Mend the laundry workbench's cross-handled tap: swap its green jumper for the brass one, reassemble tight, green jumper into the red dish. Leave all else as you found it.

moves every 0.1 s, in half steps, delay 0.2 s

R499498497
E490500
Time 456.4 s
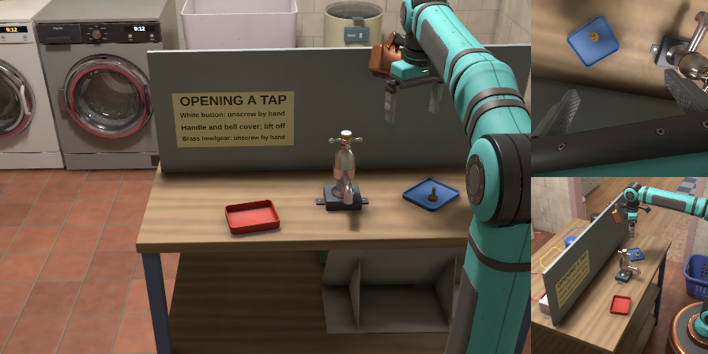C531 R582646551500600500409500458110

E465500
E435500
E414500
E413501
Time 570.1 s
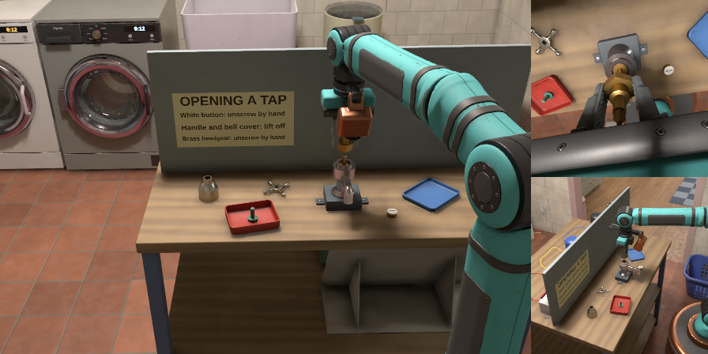C531 R544662546500600500600500505033

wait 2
R500498498
R500502498
R502504498
R502506498
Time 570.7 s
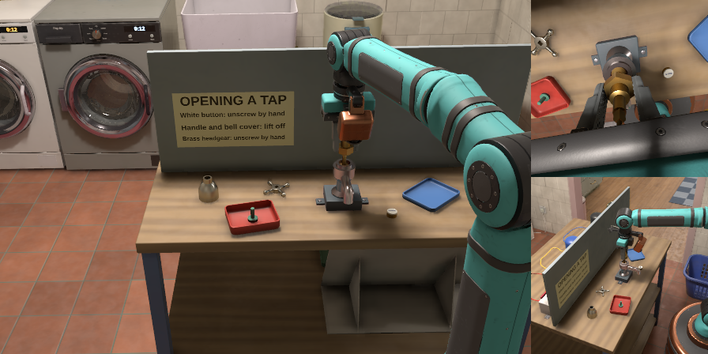C531 R544664547500600500600500506033

R500508498
R500508498
R500508498
R500508498
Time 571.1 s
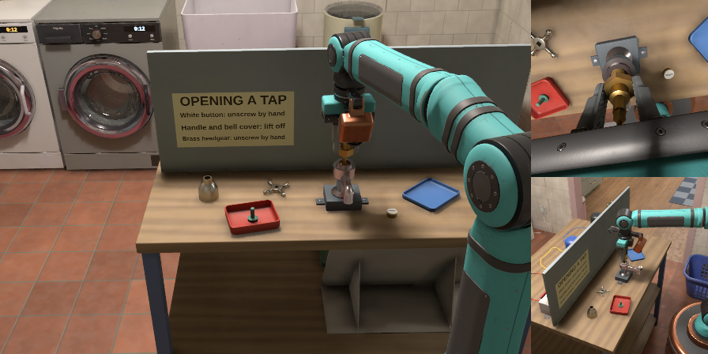C531 R544665547500600500600500506033

R500508498
R500508498
R500508498
R500508498
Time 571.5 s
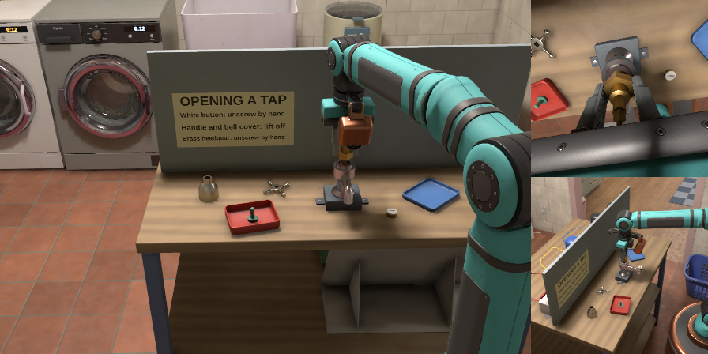C531 R544667547500600500600500506033

R500508498
R500508498
R502510498
R502508498
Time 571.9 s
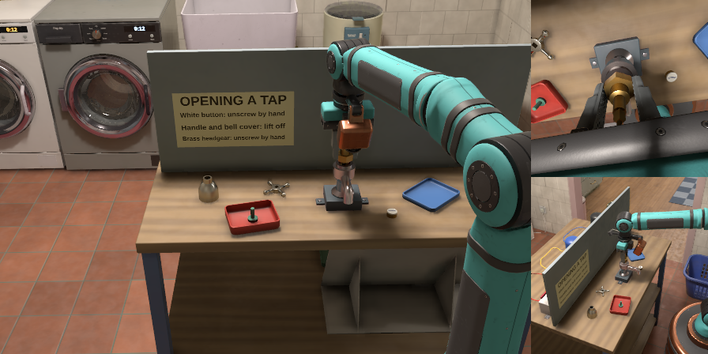C531 R544669547500600500600500506033

hold
R500496498
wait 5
R500498498500546500500
R500498498500592500500
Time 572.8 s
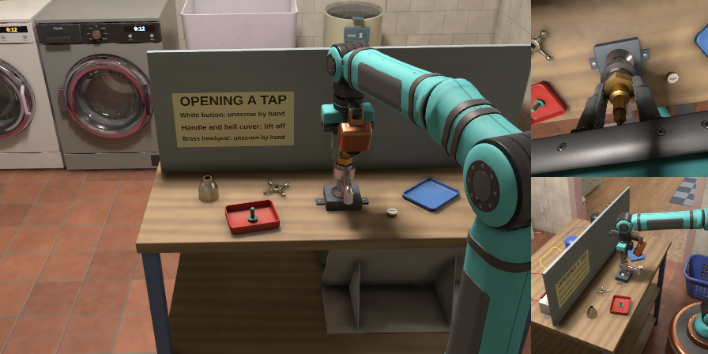C531 R544670547500600500600500506033

R502498498500628500500
R502498498500638500500
R501500497500640500500
R501500497500642500500
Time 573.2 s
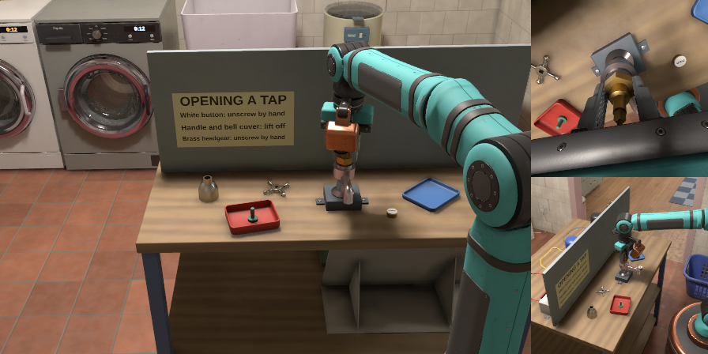C531 R544670547500600500597500475033

R500500497500642500500
R501500498500642500500
R501500498500642500500
R500500498500642500500
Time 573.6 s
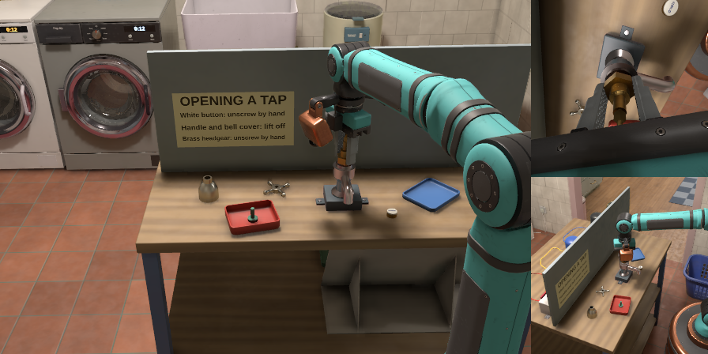C531 R545670547500600500538500408033

R500500498500642500500
R500500500500642500500
R500500500500642500500
R500500500500642500500
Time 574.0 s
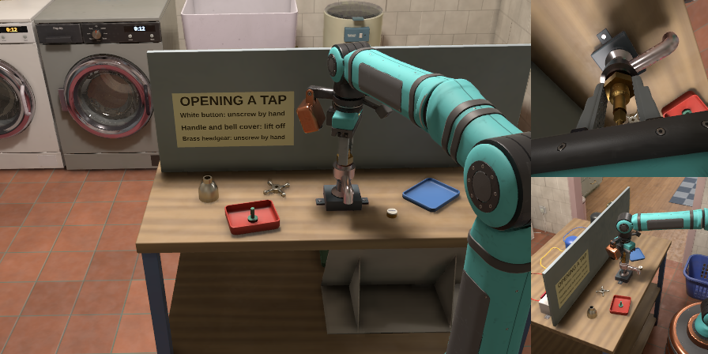C531 R545670546500600500467500406033

R500500500500642500500
R500500500500642500500
R500500500500642500500
R500500500500642500500
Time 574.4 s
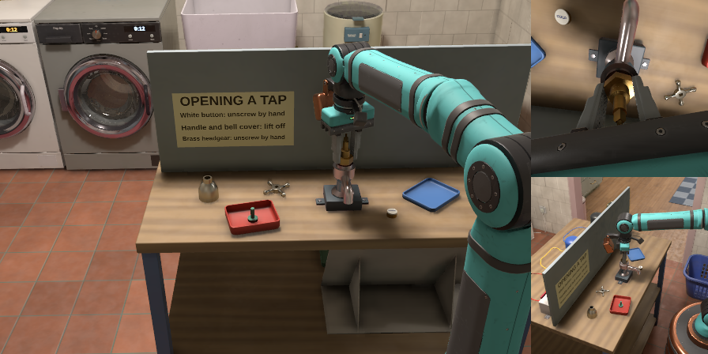C531 R544670546500600500404500471033

R502500500500642500500
R502500499500642500500
R502500499500642500500
R501500499500642500500
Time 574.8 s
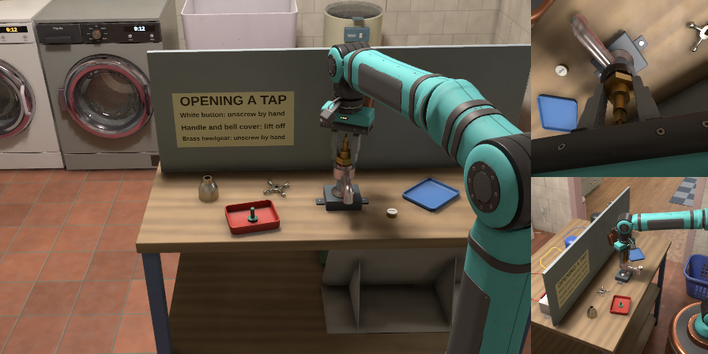C531 R544670546500600500414500551033

R501500498500642500500
R503500499500642500500
R502500498500642500500
R502500498500642500500
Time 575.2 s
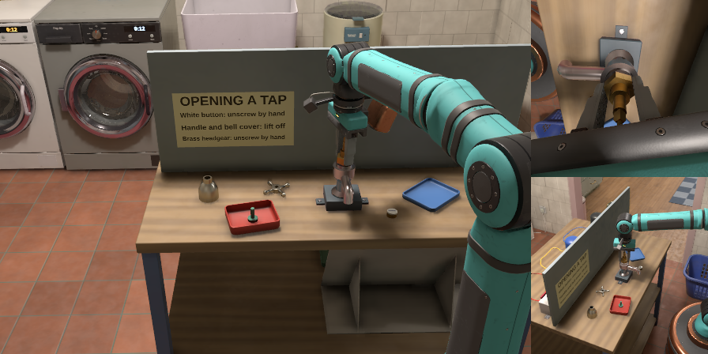C531 R544670546500600500480500598033

R502500500500642500500
R502500499500634500500
R502500499500596500500
hold
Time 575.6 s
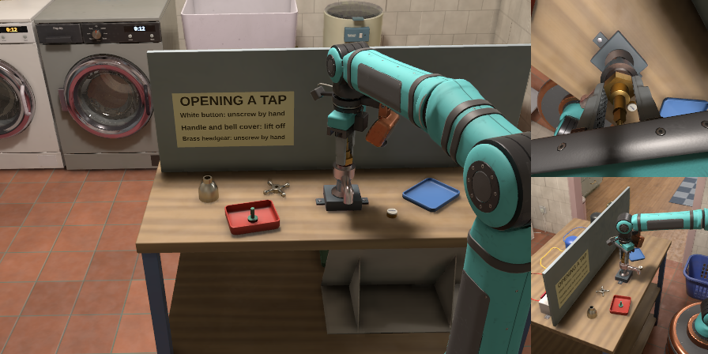C531 R544671547500600500559500581033

hold
hold
hold
hold
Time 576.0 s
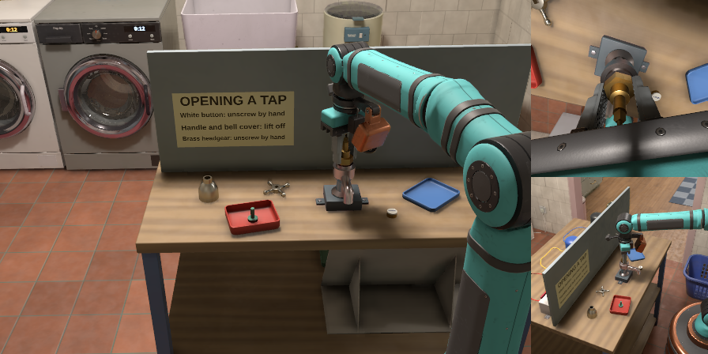C531 R544671547500600500587500550033

R501496498500500500500
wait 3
R501498498500500500525
hold
hold
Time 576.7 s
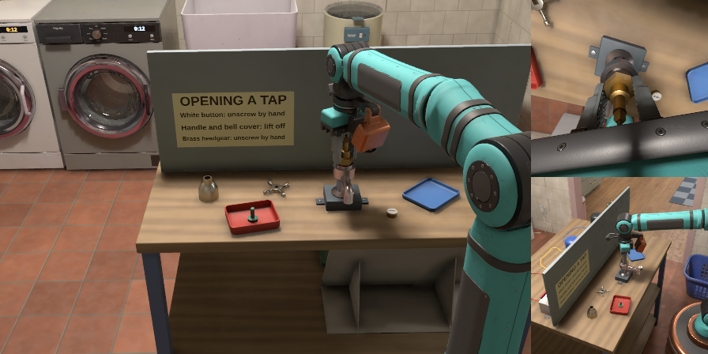C531 R544671547500600500587500549034

hold
R501498498500494500500
R501498498500480500500
R501500498500456500500
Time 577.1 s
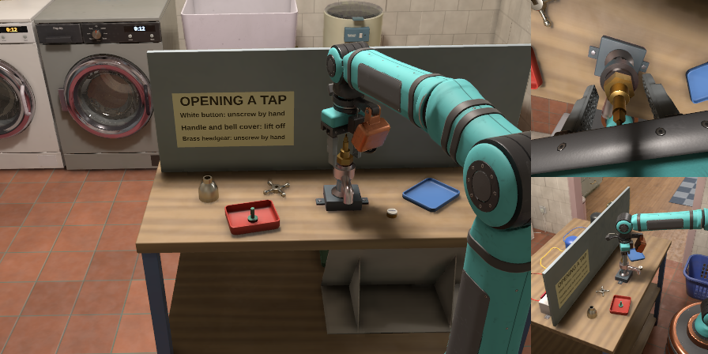C531 R544671547500600500587500549058

R499500497500420500500
R500498497500388500500
R500498497500368500500
R500498497501362502500
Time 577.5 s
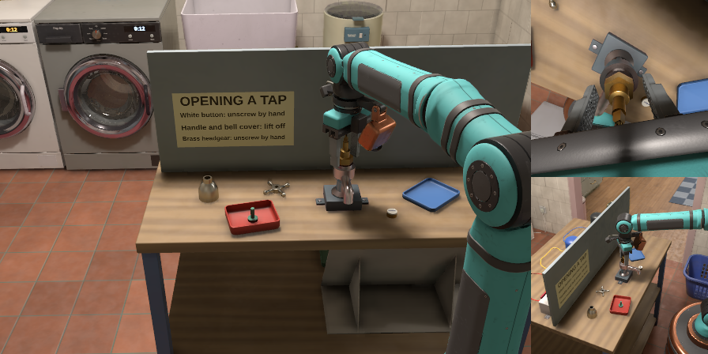C531 R544671547500600500568500573058

R501498497501360502500
R501498498500358500500
R502496498500358500500
R500498498500358500500
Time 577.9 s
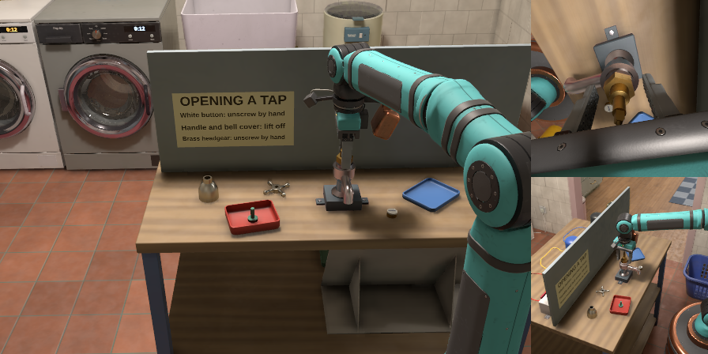C531 R544671546500600500495500600058

R501496498502358501500
R501498498502358501500
R500498497500358500500
R499498498500358500500
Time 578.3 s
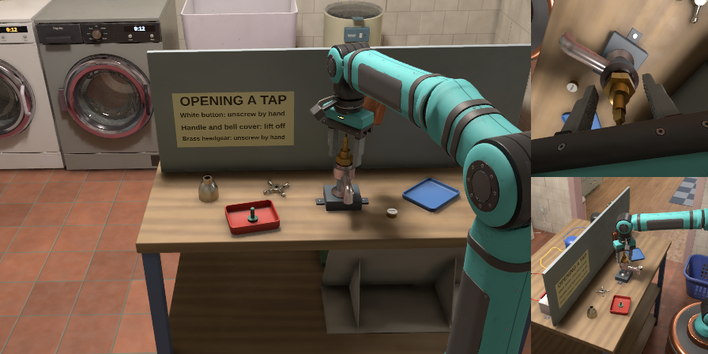C531 R544671547500600500422500563058

R499498498500358500500
R502496498500360500500
R502496498500360500500
R501496498500358500500
